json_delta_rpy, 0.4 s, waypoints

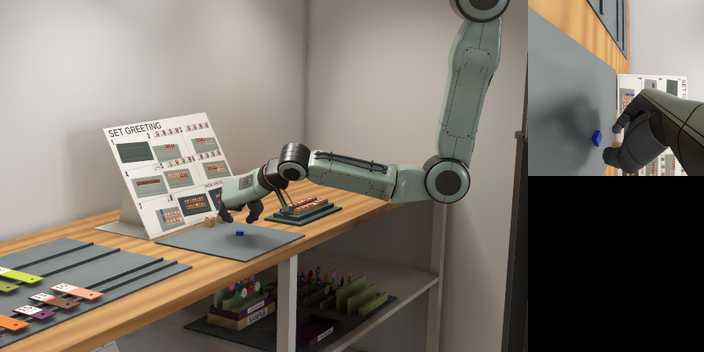R 593 -189 901, 0 -71 -71, 100 -3 3, 16, tips 20 32 149, 21 80 150, 8 52 90, -13 49 79. Base. Camera 586 1801 1419, -3 -98 -20, -100 2 1

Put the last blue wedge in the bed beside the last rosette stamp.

{"arm": {"position": {"x": -1.1, "y": 0.5, "z": -27.7}, "rotation": {"roll": -0.1, "pitch": 0.1, "yaw": 0.1}, "grip": 0.14, "thumb": {"thumb_x": -0.4, "thumb_y": 0.4, "thumb_z": 0.0}, "index": {"index_x": -0.1, "index_y": -0.3, "index_z": 0.0}, "middle": {"middle_x": -0.1, "middle_y": 0.1, "middle_z": 0.3}, "ring": {"ring_x": 0.0, "ring_y": 0.0, "ring_z": 0.1}}, "base": {"forward": 0.1, "left": 0.1, "turn_left": 0.0}}
